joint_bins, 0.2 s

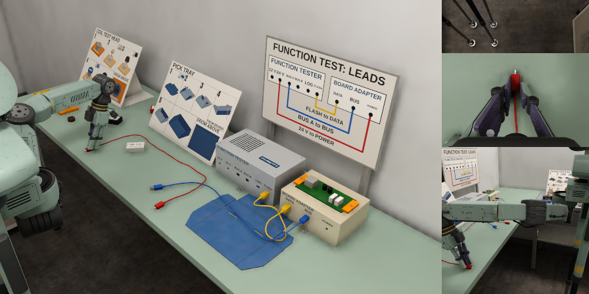R joints -78 108 99 71 73 108 10, 593 419 25, -36 0 -93, 1 100 0, 16. Torso joints 583. Base. Camera -5 -968 909, 58 62 -53, 73 -68 0

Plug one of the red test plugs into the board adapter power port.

127 131 125 129 125 130 127 1 128 128 128 128
